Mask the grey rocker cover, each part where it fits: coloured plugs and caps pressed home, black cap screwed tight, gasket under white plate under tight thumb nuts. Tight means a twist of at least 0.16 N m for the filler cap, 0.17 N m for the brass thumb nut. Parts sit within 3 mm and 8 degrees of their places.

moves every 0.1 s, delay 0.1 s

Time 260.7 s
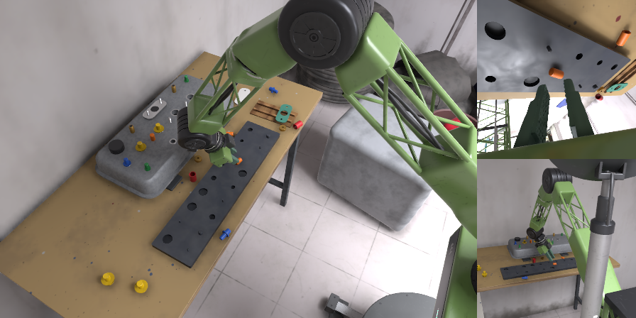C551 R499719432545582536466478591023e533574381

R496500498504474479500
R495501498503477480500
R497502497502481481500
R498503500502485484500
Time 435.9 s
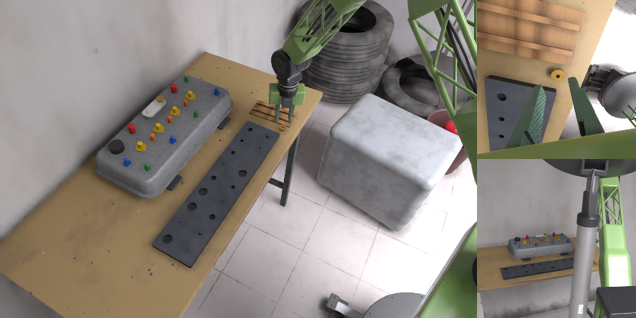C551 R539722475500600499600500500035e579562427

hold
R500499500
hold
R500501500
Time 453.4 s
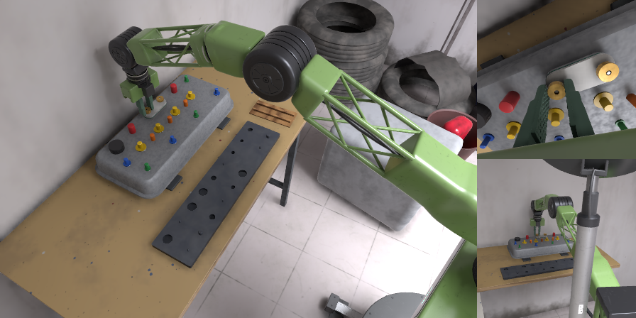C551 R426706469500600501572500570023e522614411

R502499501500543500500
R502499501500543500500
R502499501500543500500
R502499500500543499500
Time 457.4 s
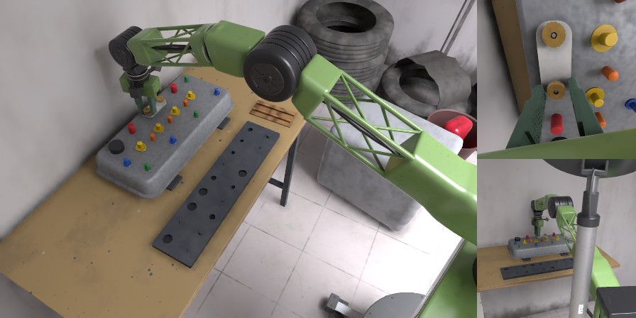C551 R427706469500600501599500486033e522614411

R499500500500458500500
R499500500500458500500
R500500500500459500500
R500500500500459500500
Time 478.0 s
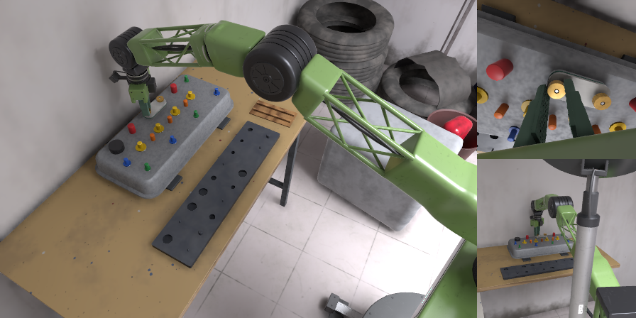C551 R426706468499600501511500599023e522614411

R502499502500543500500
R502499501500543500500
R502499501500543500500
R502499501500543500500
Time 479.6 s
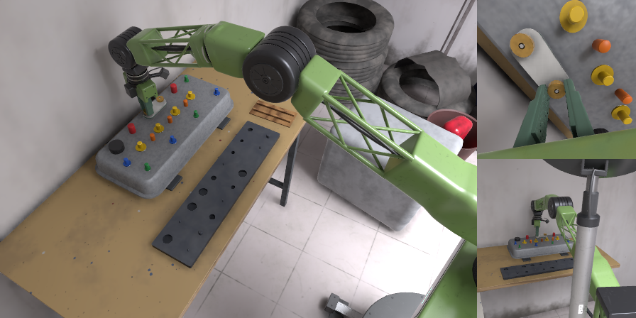C551 R426706469501600500555500416023e522614411

R502499501500543500500
R502499500500544500500
R502499500500543500500
R501499500500537500500
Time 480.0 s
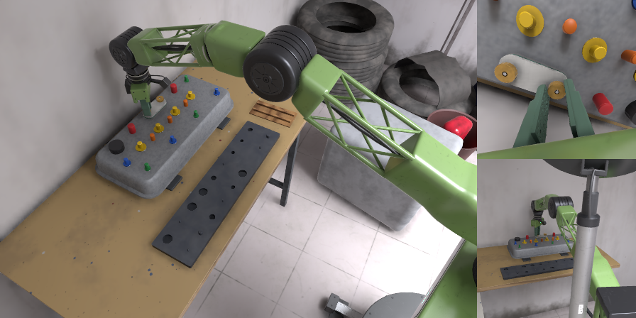C551 R427706468500600500498500400024e523614411

R500499501500528500500
R500499501500516500500
R500499501500507500500
hold
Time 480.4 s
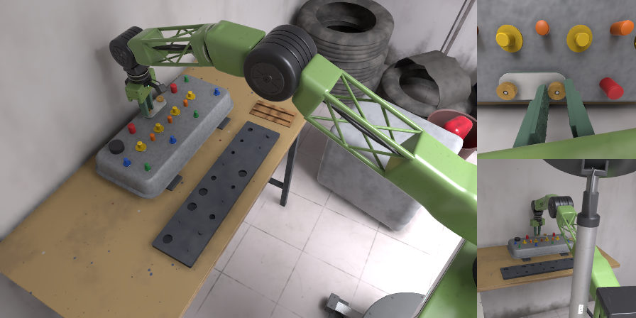C551 R427706468500600499474499404023e523614411

hold
R500500500500500500500
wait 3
R500500500500500500512
hold
hold
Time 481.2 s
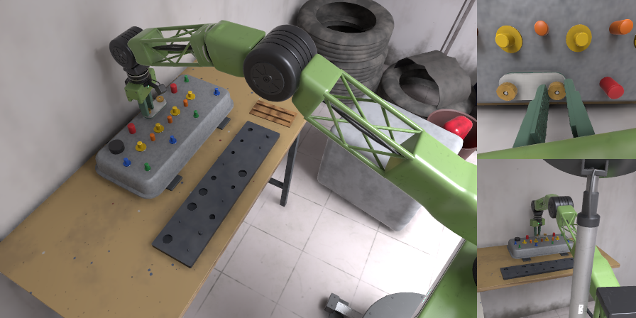C551 R427706468501600499473499404033e523614411

hold
hold
hold
R500499501500493500500
R500499502500483500500
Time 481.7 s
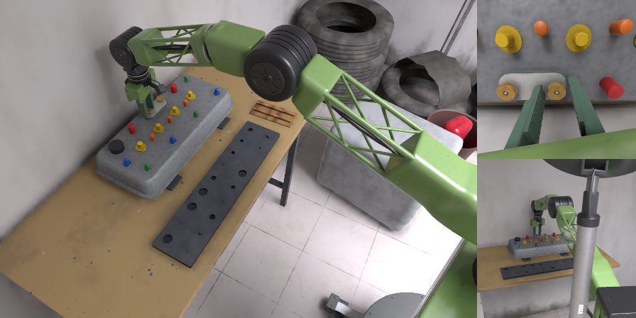C551 R427706468501600499477499403035e522614411

R501500502500473500497
R500500501500467500500
R500500500500464500500
R500500500500463500500
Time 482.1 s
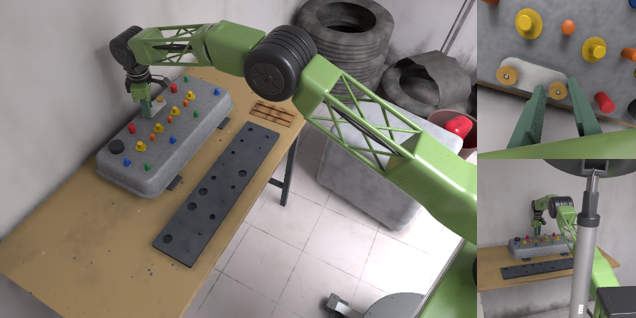C551 R427706469501600500522499403032e522614411

R500500501500462500500
R499500501500463500500
R499501500500463500500
R500501500500463500500
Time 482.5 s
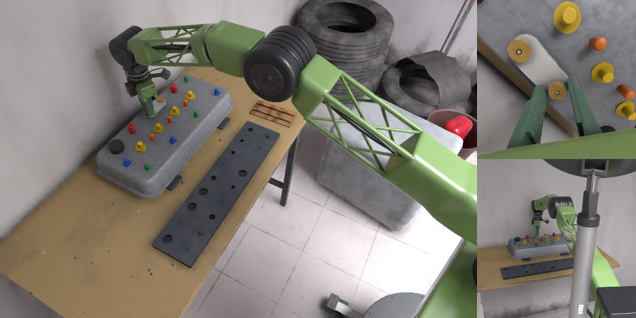C551 R427706469501600500570499429032e522614411

R500500500500463500500
R500500500500463500500
R500500500500463500500
R500500500500464500481
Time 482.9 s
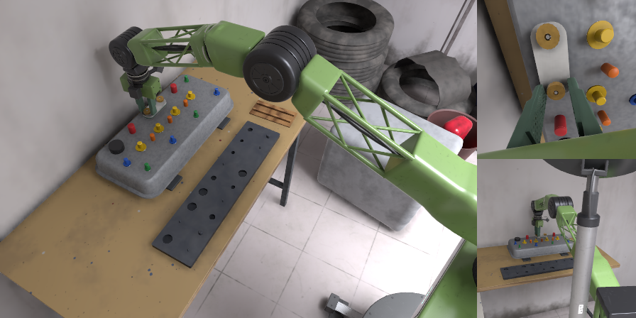C551 R427706469501600501597500476032e522614411

R499501501500470500500
R499501500500477500500
R501500500500487500500
R502499500500497500500
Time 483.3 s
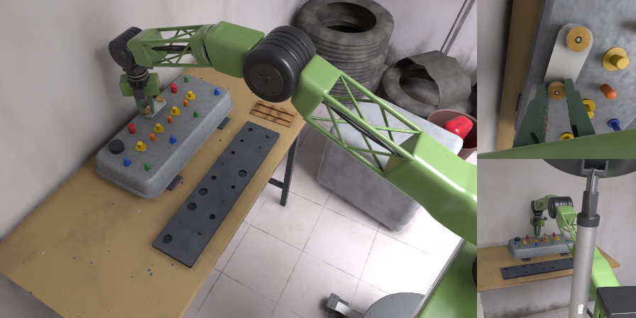C551 R426707469500600501599500511024e522614411

R502499500500509499500
R502499500500519499500
R502499500500529500500
R502499501500538500500
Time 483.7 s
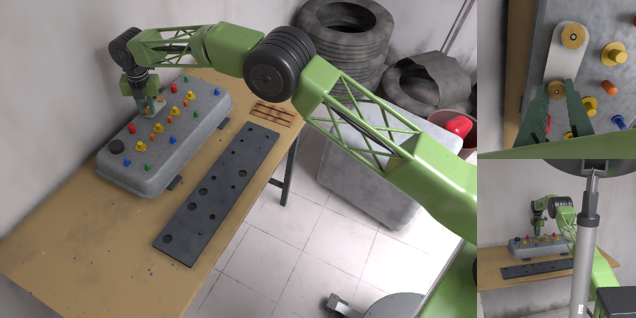C551 R426707469500600501599500489024e522614411

R502499501500541500500
R502499501500541499500
R502499500500542499500
R502500500500543500500
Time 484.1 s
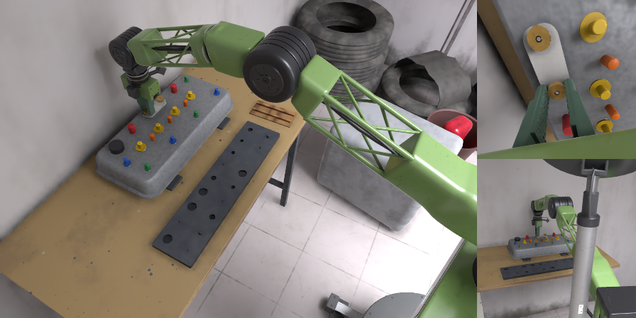C551 R427707469501600500577499436024e522615411

R501500500500541500500
R500500499500540500500
R500500499500541500500
R500500500500540500500
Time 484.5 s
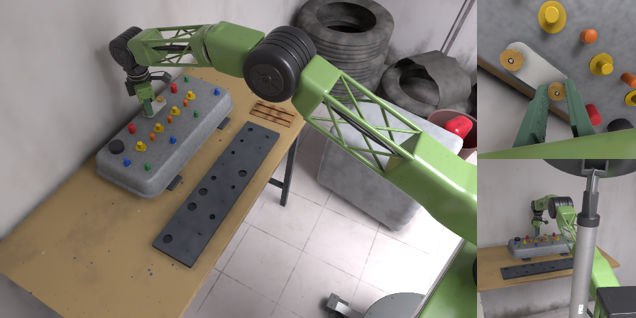C551 R427707469501600500528500404024e522614411

R500500500500533500500
R499500500500525501500
R499500501500515501500
R500500501
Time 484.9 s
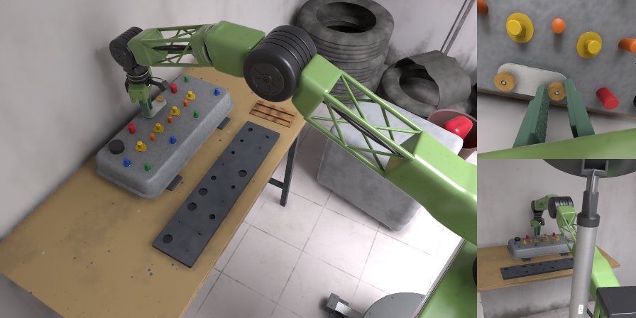C551 R427707468500600499493499400024e522614411

hold
hold
R500500501500501500511
hold
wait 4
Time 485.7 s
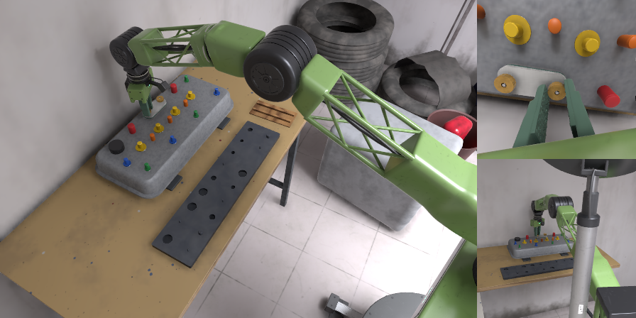C551 R427707468500600499492499400024e523614411

hold
hold
hold
hold
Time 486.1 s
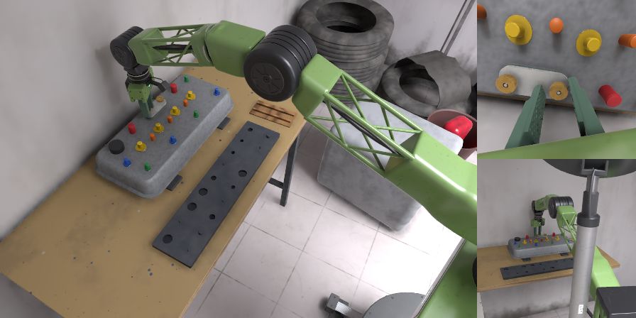C551 R427707469500600499491499400035e523614412

R500494500
R501486499501500499526
R505475497
R509466494500500500540
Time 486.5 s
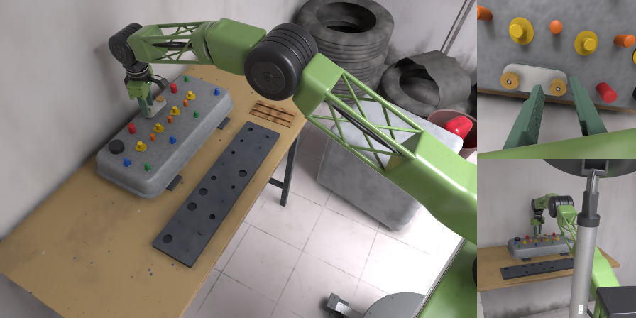C551 R428701468501600500491500400049e523611410

R514459493500500500540
R515459492500500500540
R513465492500500500527
R510472494
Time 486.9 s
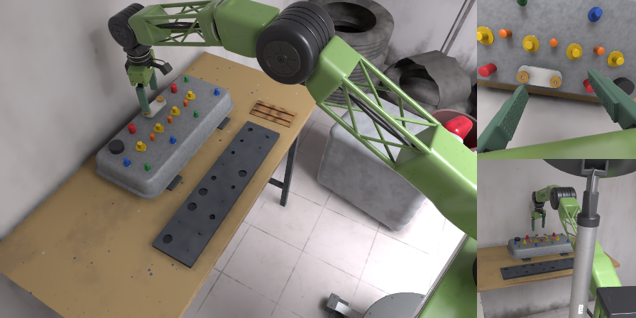C551 R433685465501600500491500400104e530596407

R507482496
R504489498
hold
R500498500
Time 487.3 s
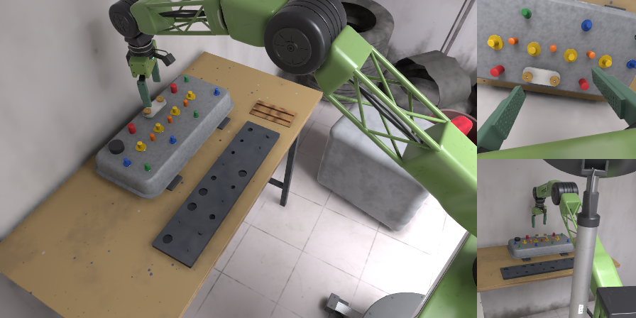C551 R435679464501600500491500400104e532592406

hold
hold
hold
hold
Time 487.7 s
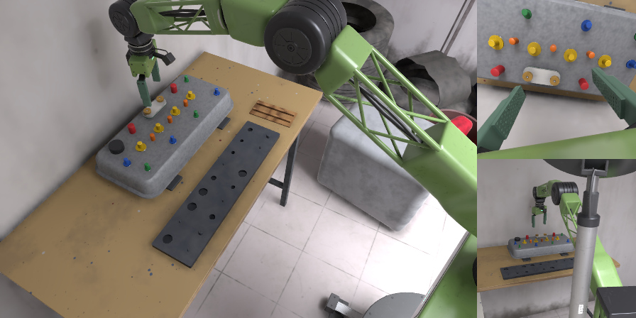C551 R435679464501600500491500400104e532592406

hold
hold
hold
hold
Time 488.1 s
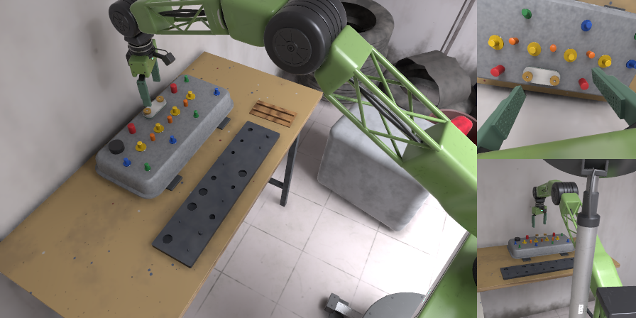C551 R435679464501600500491500400104e532592406

done
